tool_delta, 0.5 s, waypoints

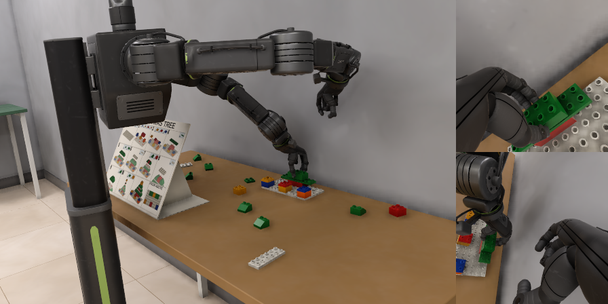R 275 253 1287, 1 100 0, -21 0 98, 28, tips 13 11 90, 13 67 91, 5 37 62, -8 34 55, -18 33 50. L 201 454 1395, 2 100 1, -76 2 -64, 25, tips 12 -18 104, 20 -56 105, 5 -56 105, -9 -36 47, -18 -35 43. Base. Camera 506, -2 25 97, 100 8 0

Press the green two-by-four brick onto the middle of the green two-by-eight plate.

R499500501500500500500t500500500i500500500m500500500r500500500l500500500 L499501518499500500485t504466487i498516494m499516493r500500500l500500501 B500500500
